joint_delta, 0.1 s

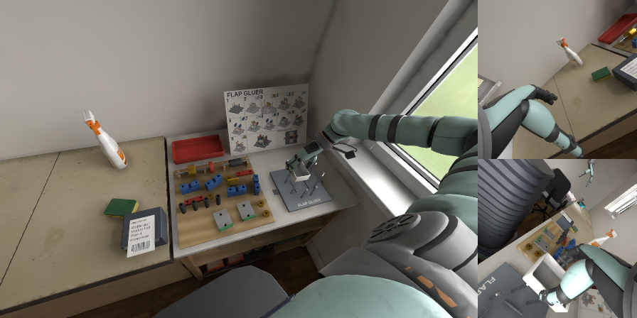R joints 17 96 -39 97 154 -63 -76, 357 -433 880, 0 0 -100, 23 97 0, 51, tips 13 8 104, 17 71 105, 3 72 105. L joints 37 136 -52 140 82 -25 59, 338 395 1030, -1 0 -100, -100 0 1, 81, tips 13 10 103, 18 -89 104, 3 -90 105. Torso joints 262. Base. Head -27 44. Camera 118 -38 1385, 56 -33 -76, -46 -89 5

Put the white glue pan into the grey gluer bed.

R494475505387548396443485t501517498i500489499m500494499 L500500501500500499501500 B500500500
